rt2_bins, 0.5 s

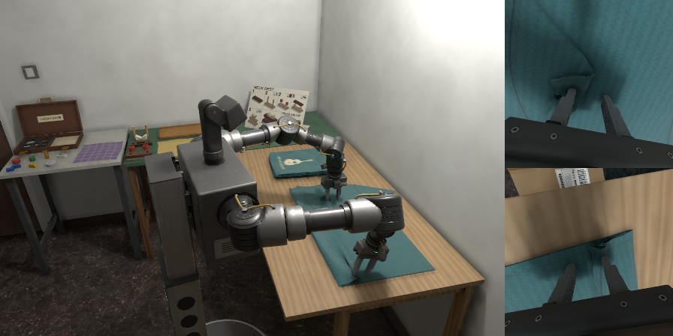R 514 -202 31, -28 4 -96, -95 13 28, 42. L 665 267 25, 1 0 -100, 99 -15 1, 42. Base. Camera -173 -1056 1044, 28 83 -48, 94 -33 -4

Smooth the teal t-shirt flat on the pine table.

0 144 126 126 122 80 128 158 154 124 131 121 80 129 157 128 128 128
